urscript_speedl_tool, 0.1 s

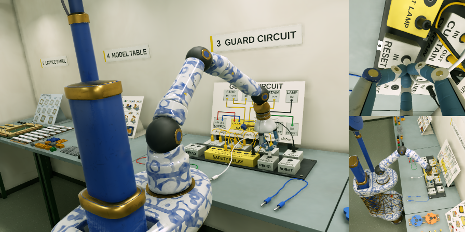R 363 488 1211, 13 99 11, 75 -17 64, 1, tips 0 -8 144, 8 3 144, -8 3 144. Base. Camera 1322, -3 24 97, 99 12 0

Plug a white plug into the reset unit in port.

speedl(in_tool([0.003, -0.008, 0.021, 0.00, 0.00, 0.00]), a=5)
rq_move(255)
set_thumb([0.000, 0.014, -0.003])
set_index([-0.010, -0.006, -0.006])
set_middle([0.011, -0.006, -0.006])
set_base([0.000, 0.000, 0.00])
